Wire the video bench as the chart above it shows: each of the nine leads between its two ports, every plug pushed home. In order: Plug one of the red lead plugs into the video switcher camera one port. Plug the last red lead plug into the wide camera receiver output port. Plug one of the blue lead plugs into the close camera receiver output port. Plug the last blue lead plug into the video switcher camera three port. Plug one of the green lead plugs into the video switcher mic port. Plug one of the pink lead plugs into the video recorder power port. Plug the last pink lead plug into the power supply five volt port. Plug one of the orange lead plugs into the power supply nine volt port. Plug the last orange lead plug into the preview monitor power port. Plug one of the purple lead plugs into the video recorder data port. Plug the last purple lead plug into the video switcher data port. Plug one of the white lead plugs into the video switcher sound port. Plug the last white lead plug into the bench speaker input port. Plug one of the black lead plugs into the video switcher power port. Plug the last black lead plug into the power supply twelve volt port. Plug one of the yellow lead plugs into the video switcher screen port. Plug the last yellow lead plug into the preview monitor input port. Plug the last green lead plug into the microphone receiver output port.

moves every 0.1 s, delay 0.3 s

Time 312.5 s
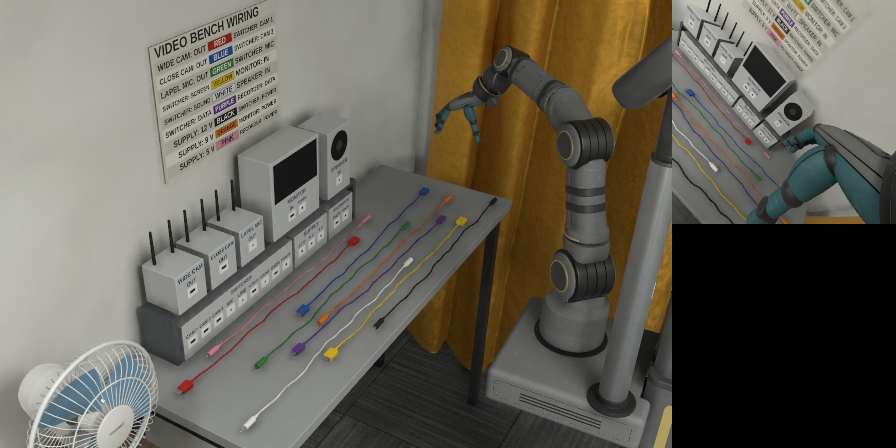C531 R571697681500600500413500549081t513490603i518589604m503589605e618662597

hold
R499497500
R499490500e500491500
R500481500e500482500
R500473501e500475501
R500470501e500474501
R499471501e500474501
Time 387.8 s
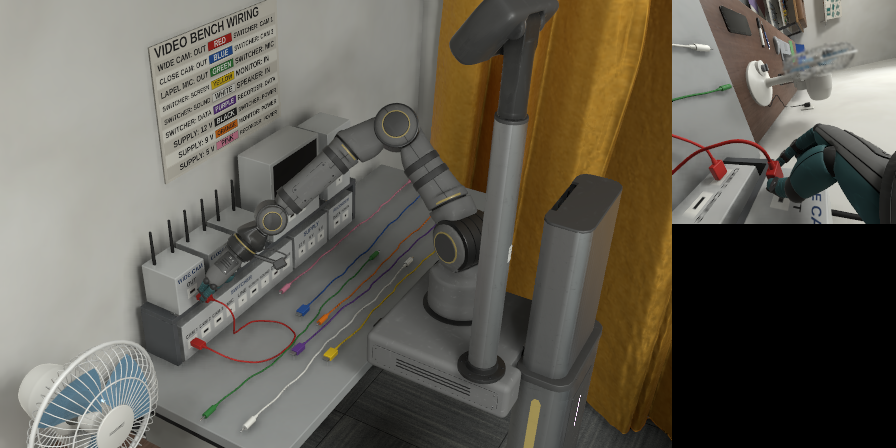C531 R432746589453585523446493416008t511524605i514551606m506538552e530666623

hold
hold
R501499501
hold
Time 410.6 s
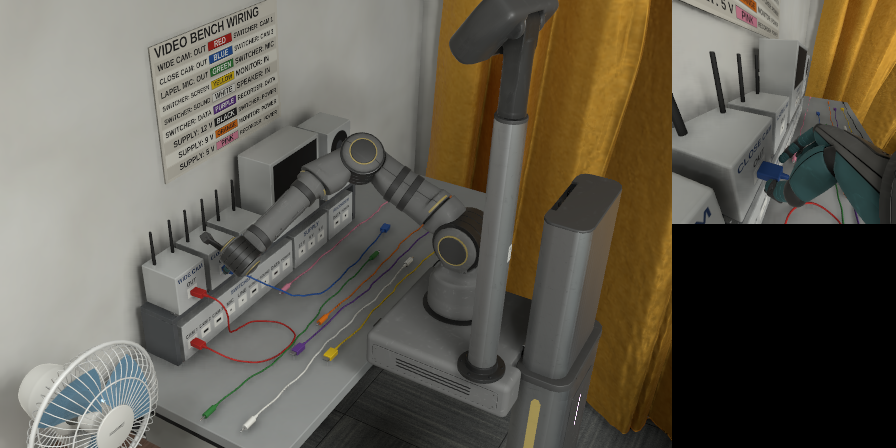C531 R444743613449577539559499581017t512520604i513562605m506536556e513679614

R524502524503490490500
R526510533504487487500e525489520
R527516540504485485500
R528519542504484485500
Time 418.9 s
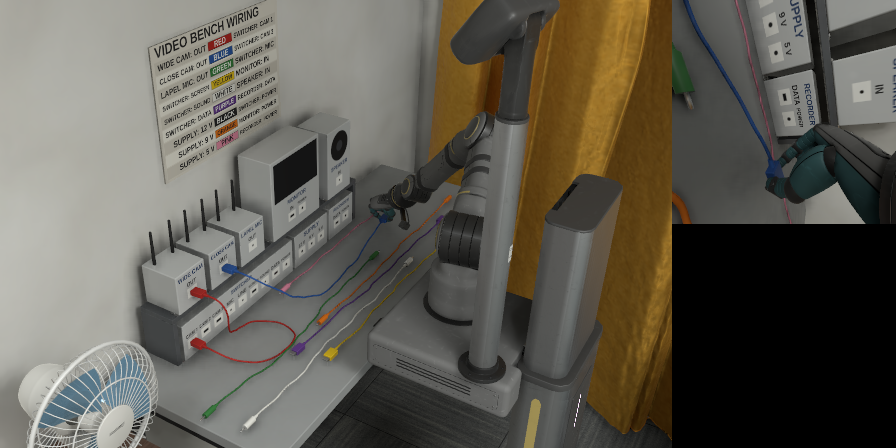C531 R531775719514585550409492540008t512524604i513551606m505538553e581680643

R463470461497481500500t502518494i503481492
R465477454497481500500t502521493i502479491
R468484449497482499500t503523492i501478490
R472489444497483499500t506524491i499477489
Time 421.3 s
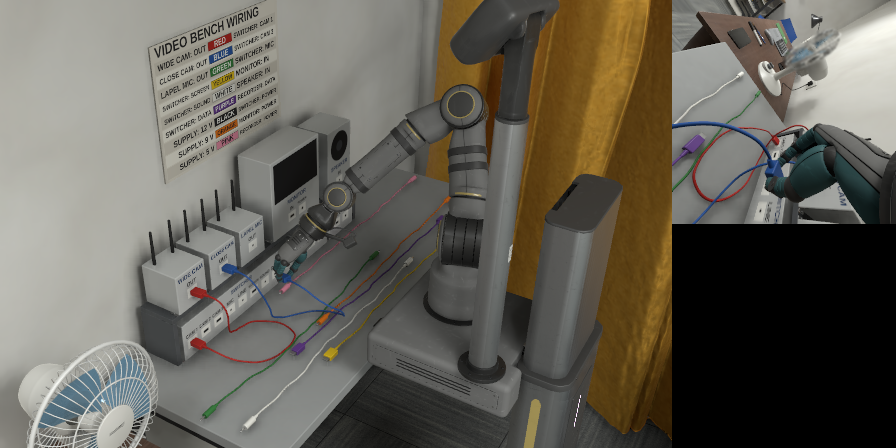C531 R470748606474594520427494432008t512524605i514550605m505538553e563658628

R468546503507491510500t503524491
R469549510507493510500i503476489
R471546513506494509500
R474539514505496507500t506523491
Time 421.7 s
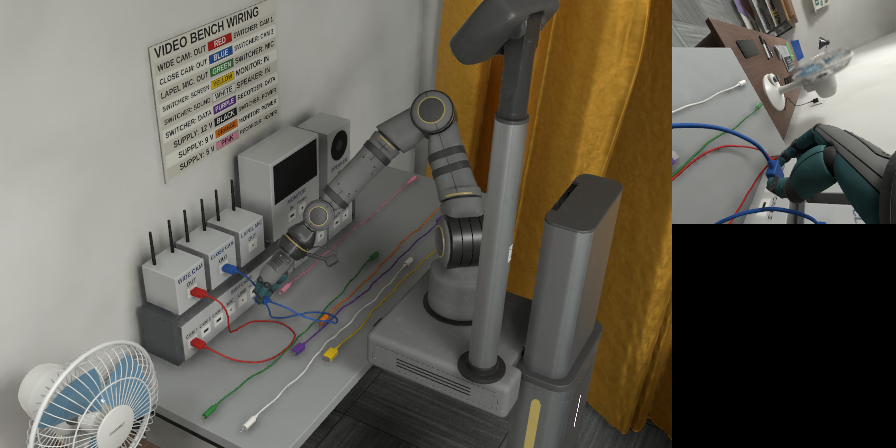C531 R460755597466592517438492422007t510525604i515551606m505538553e548664631

R477531515t506524491i505475488
R481521513502499502500
R485514511
R490507507t504522493i504478491
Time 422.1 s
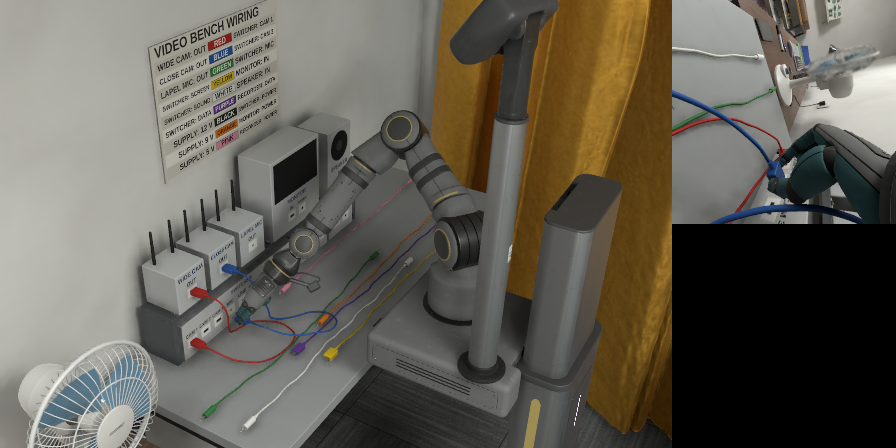C531 R449771600455587521446492416007t510525604i513550605m505538553e535678637

R494503505t504515496i503485495
Rt503512497i502487496
Rt503513497
hold
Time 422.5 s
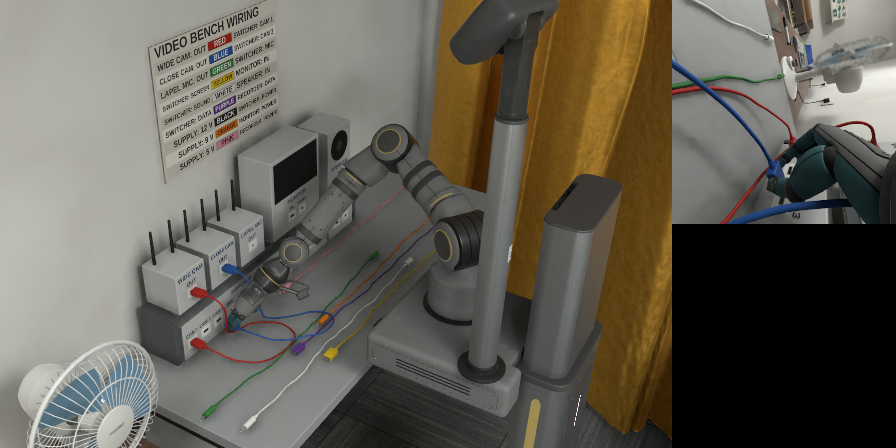C531 R443777604453586522447492416007t510524604i513550605m505538553e532686639

hold
hold
hold
hold
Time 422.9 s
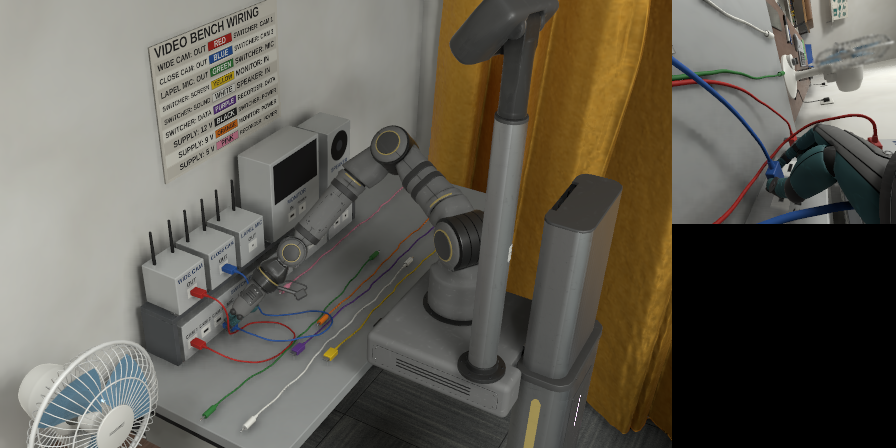C531 R442777604453585522447492416008t511523605i513551606m505538553e531687640

R501499501
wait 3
R499500502500500501500
R498500503
R496500504
R496500504500500501500
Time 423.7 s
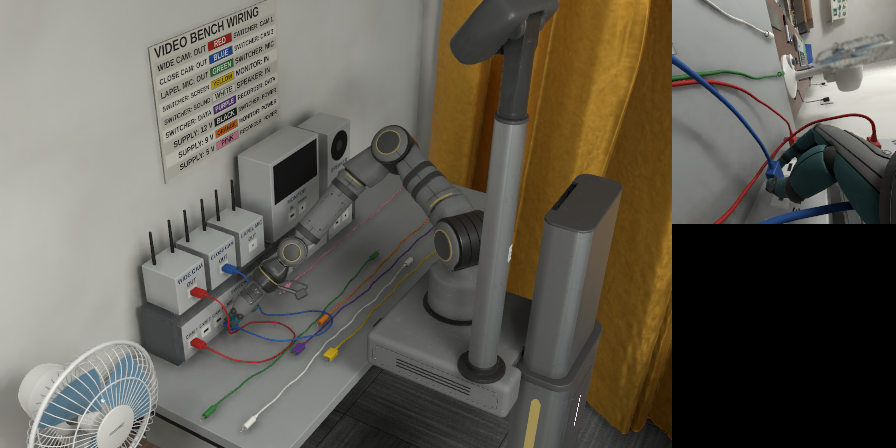C531 R442777605453585522447492416008t511523605i513551606m505538553e532687640

R496500503
R496500503
R496499503
R496499503
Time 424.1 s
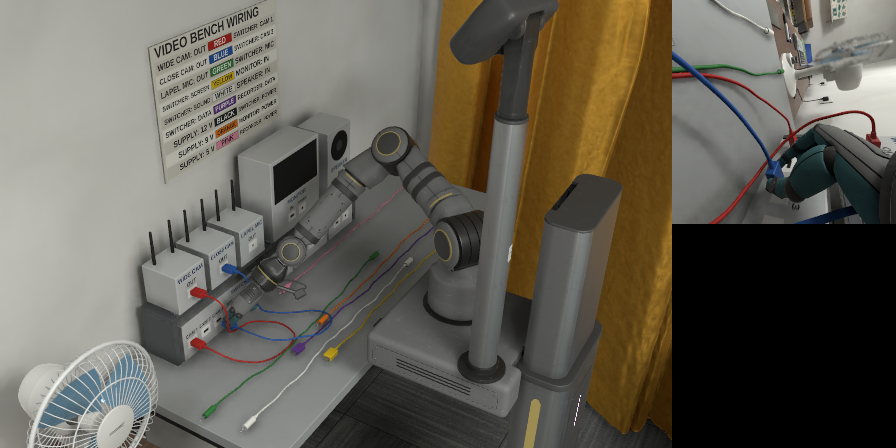C531 R441777606452585522447492416008t511523605i513551606m505538553e532688640

hold
Rt502515496i502485495
Rt502517495i503483494
Rt502519494i503481492
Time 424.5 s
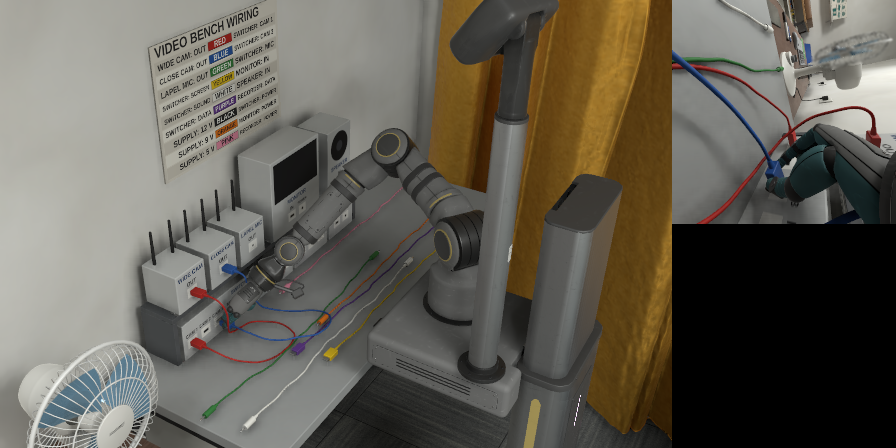C531 R440777606452585522447491416008t511523605i513551606m505538553e532689641

Rt502522493i504478491
Rt503527489i505474487
R499500502501499500500t504532485i506469483
R498500503501498500500t504533485i506469482
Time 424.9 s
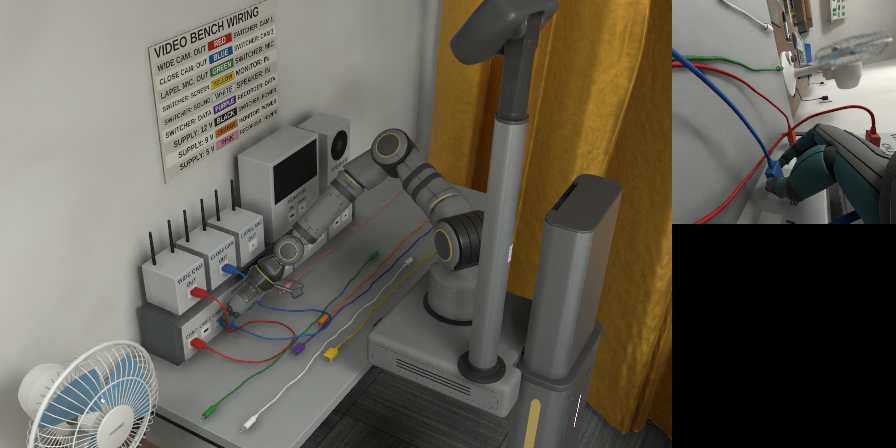C531 R440777606452585522447491416008t512524605i513550606m505538553e532689641

R497499504502496499500i506468482
R497499505502495499500
R496499506502495499500
R495499506502496499500
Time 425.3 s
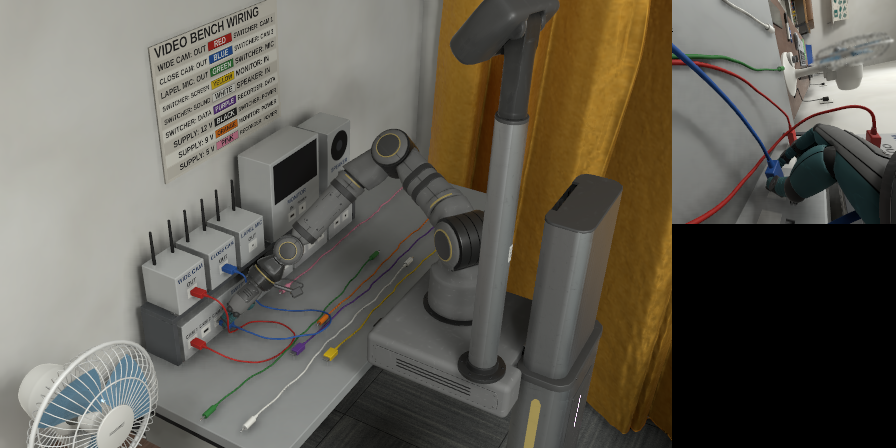C531 R440777607451585522448492415007t512524604i514550606m505538553e532690641

R494499506501497499500
R493499507
R493500507501499500500
R493500507
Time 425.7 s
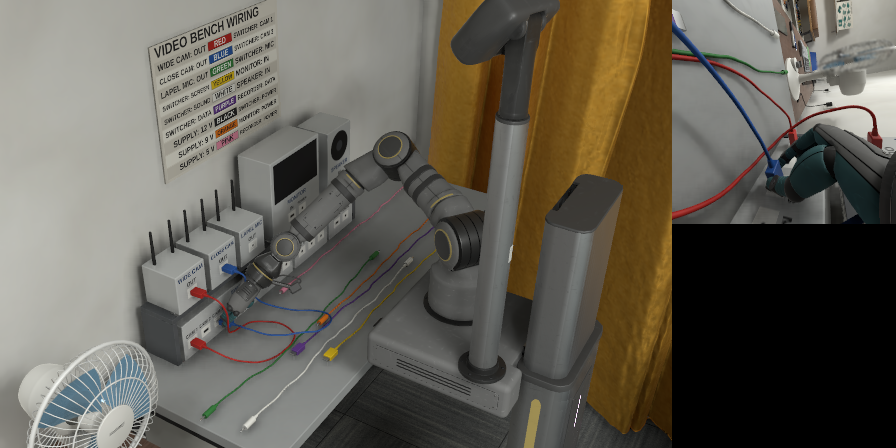C531 R439777607452585521453495412007t512525604i514550606m505538553e533692642

hold
hold
hold
hold
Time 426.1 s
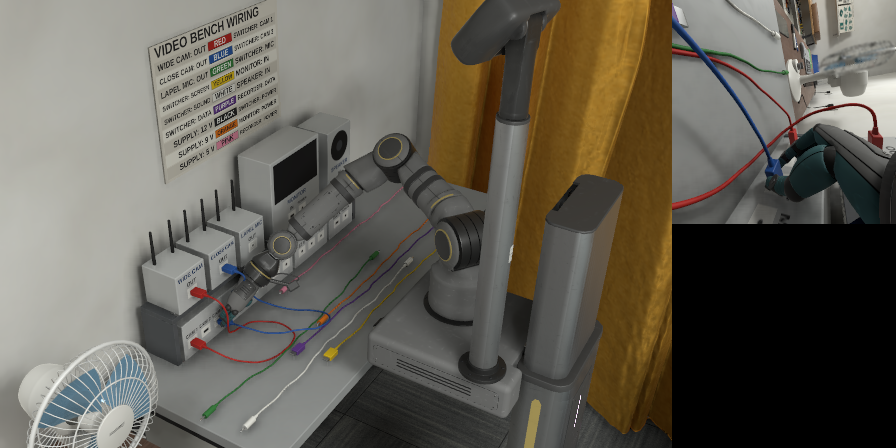C531 R438777608452585521455496411007t513525604i514550606m505538553e532693642

R496500505
R497500504t501524491i504475489
R498500504t500508498i501491497
R499500503t500499500i500501500
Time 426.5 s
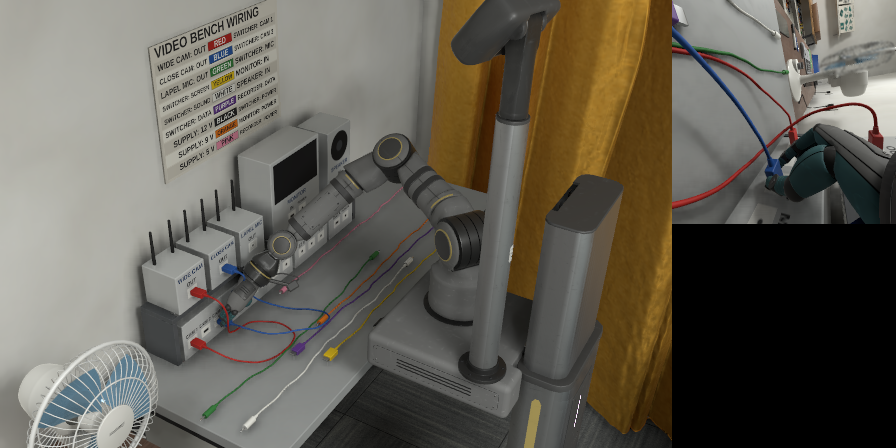C531 R438777608452585521455496411007t513525604i514550606m505538553e532693642

R501500502t500499500
R502500500
R504499499t500499500
R504497498t500496500i500502499
R506493497t500493500i500508499m500500503
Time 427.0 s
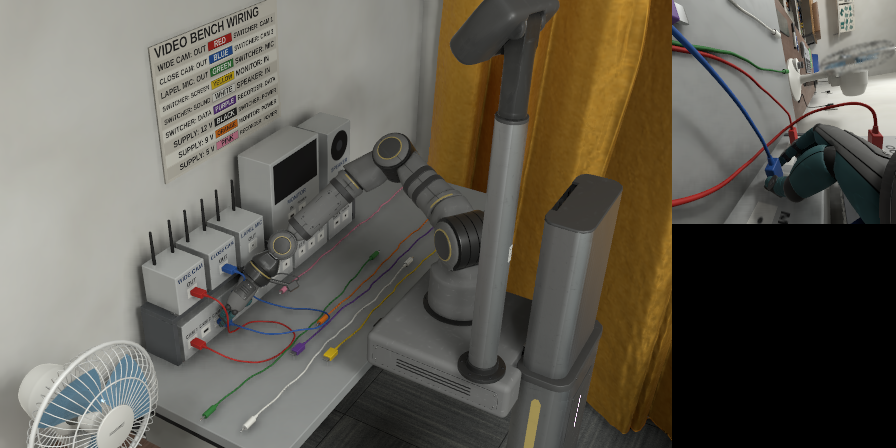C531 R438777608451585521455496411010t513524605i513554606m505538553e533693642

R508487496t500495500i500509498m500499506
R511480494t499498500i499505499m500500505
R515475491499501499500i499500500m500500505
R519472488498503499500t500501500m500499504
